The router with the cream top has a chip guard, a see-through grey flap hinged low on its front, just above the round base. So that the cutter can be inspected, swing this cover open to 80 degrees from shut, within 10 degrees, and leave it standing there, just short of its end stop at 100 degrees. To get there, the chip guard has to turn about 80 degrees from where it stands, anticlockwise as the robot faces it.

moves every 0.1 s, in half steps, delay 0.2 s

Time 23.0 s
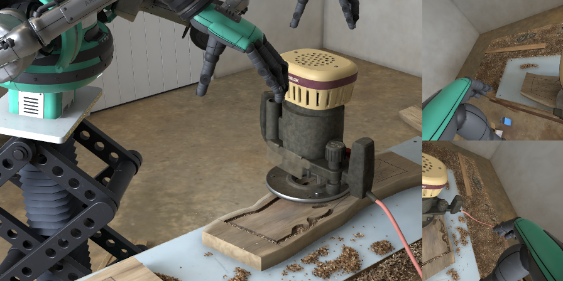C525 R507594496500600500599500485096t515488623i521606624m504606625r487607622l472604602e409578478 L554598603501600500401501515096t515512623i521394624m504394625r487393622l472396602e497612655

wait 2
L500502500
R500502500e498498500 Le493496504
Re498496500 Le489492506
Re496492501 Le485488507
Re496494501 Le483490508
Re496492501 L500502500e482484510
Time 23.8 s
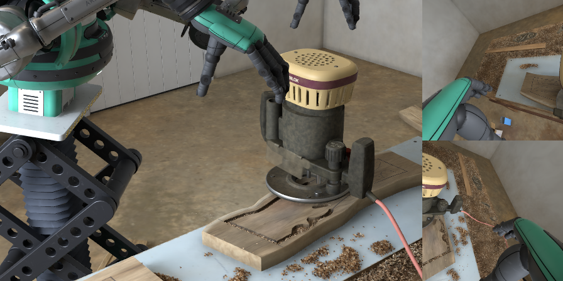C525 R508593496500600500599500485096t515488623i521606624m504606625r487607622l472604602e408578478 L554598603501600500401501515096t515512623i521394624m504394625r487393622l472396602e496611656

Re496492501 Le480482510
R502502500e496490503 Le478480511
Re495488503 Le478480511
Re493486504 Le478478511
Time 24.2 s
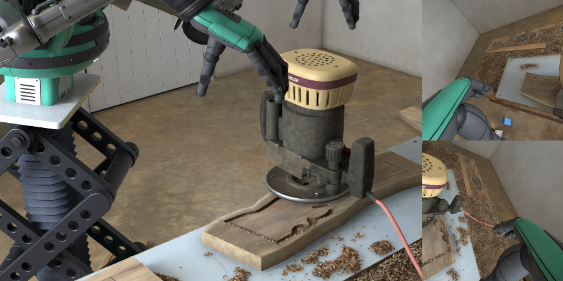C525 R507594496499600500599501485096t515488623i521606624m504606625r487607622l472604602e407576478 L554598603500600500401501515096t515512623i521394624m504394625r487393622l472396602e492607658

Re493484504 Le478478511
Re493482504 Le477476509
R500500500e491480504 Le477476509
Re491478504 Le477474509
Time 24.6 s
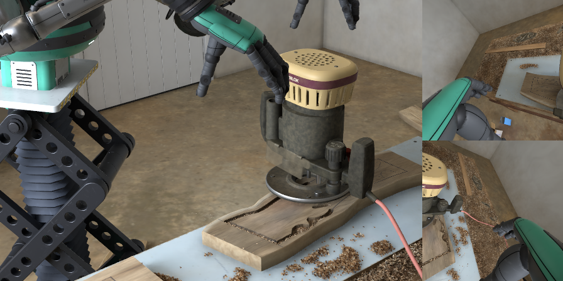C525 R507594496499600500599501485096t515488623i521606624m504606625r487607622l472604602e406572479 L554598603500600500401500515096t515512623i521394624m504394625r487393622l472396602e487601660

Re491476504 Le477474509
R500500500e491476506 L500500502e479472508
Re491474506 Le480472510
Re493474506 Le479472508
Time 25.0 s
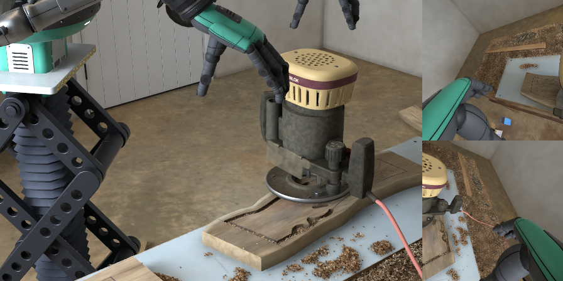C525 R507594496499600500599501485096t515488623i521606624m504606625r487607622l472604602e404568480 L554598603500600499401501516096t515512623i521394624m504394625r487393622l472396602e483597661

Re493476506 L498500500e481474508
R500498500e495478503 L498500500e485476505
Re496482503 Le489482504
Re496486503 L500498500e493486504
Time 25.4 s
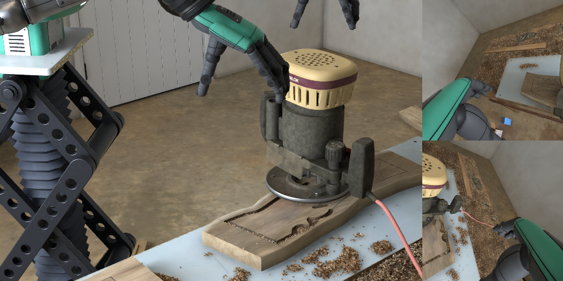C525 R507594496499600500599501485096t515488623i521606624m504606625r487607622l472604602e403563481 L554598603500600499401501515096t515512623i521394624m504394625r487393622l472396602e479591663

Le494488501
hold
hold
R500498500
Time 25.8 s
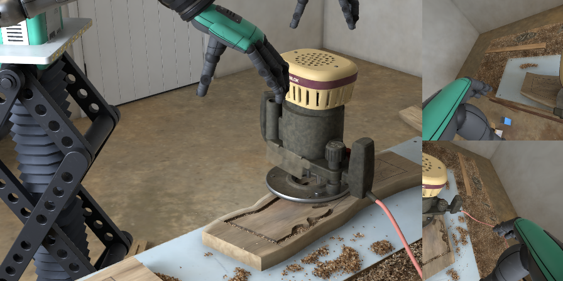C525 R507594496499600500599501485096t515488623i521606624m504606625r487607622l472604602e402560482 L554598604500600500401500515096t515512623i521394624m504394625r487393622l472396602e477588664

hold
hold
hold
Rt502501500i500501500
